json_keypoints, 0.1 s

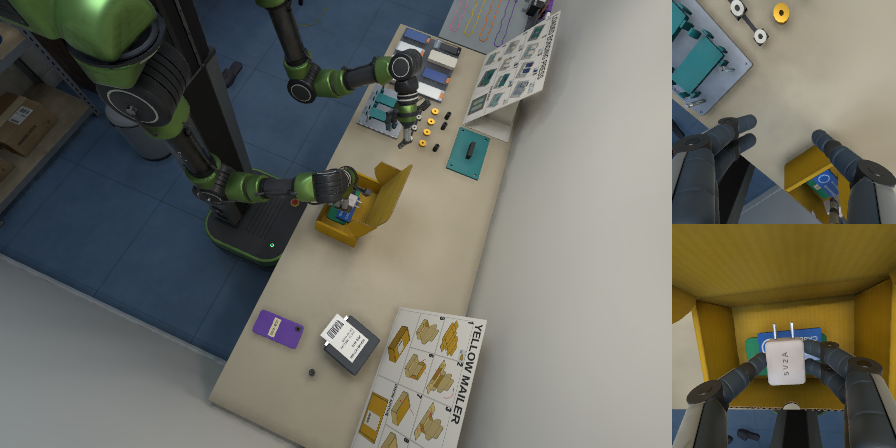R 467 -48 941, 21 11 -97, -2 -99 -11, 35, tips 0 -25 145, 12 28 147, -12 28 146. L 523 205 1002, 0 0 -100, 69 -73 0, 60, tips 0 39 146, 12 -38 147, -12 -38 147. Base. Camera 538 -509 1887, -8 36 -93, 92 39 8
{"right": {"points": [442.1, -60.3, 1057.3, 467.7, -20.1, 943.7, 466.7, -75.1, 937.5], "thumb": [0.0, -24.8, 145.2], "index": [11.5, 27.5, 146.7], "middle": [-11.5, 27.7, 145.9]}, "left": {"points": [522.8, 204.6, 1122.4, 550.3, 175.6, 1002.4, 495.2, 233.8, 1002.5], "thumb": [0.0, 39.4, 145.7], "index": [11.5, -37.6, 146.6], "middle": [-11.5, -38.0, 146.7]}, "base": [0.0, 0.0, 0.000]}

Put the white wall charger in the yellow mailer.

{"right": {"points": [444.8, -61.2, 1022.8, 470.0, -27.7, 908.5, 469.3, -67.9, 903.8], "thumb": [0.0, -14.0, 142.2], "index": [11.5, 15.5, 143.8], "middle": [-11.5, 22.7, 144.9]}, "left": {"points": [522.5, 204.2, 1122.5, 550.2, 175.3, 1002.5, 495.1, 233.5, 1002.6], "thumb": [0.0, 38.8, 145.7], "index": [11.5, -37.3, 146.5], "middle": [-11.5, -37.7, 146.6]}}
